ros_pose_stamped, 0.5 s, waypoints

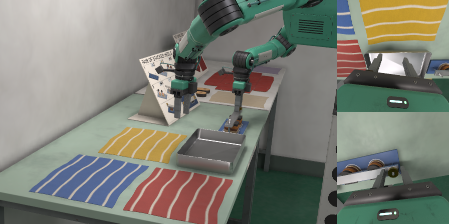R 339 -137 76, 0 -1 -100, 8 -100 1, 43. L 421 334 149, 0 0 -100, -8 -100 0, 61. Base. Camera -164 1933 614, 36 -90 -26, -92 -38 6
right_pose: {position: {x: 0.3391, y: -0.1372, z: 0.0764}, orientation: {x: 0.999, y: 0.041, z: 0.002, w: 0.004}}
right_gripper: {position: 0.0431}
left_pose: {position: {x: 0.4214, y: 0.3340, z: 0.1493}, orientation: {x: 0.999, y: -0.040, z: -0.001, w: 0.002}}
left_gripper: {position: 0.0605}
base: {forward: 0.0000, left: 0.0000, turn_left: 0.000}

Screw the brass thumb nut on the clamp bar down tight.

right_pose: {position: {x: 0.3390, y: -0.1371, z: 0.0763}, orientation: {x: 0.879, y: 0.477, z: -0.003, w: 0.002}}
left_pose: {position: {x: 0.4215, y: 0.3343, z: 0.1493}, orientation: {x: 0.999, y: -0.039, z: 0.001, w: 0.001}}
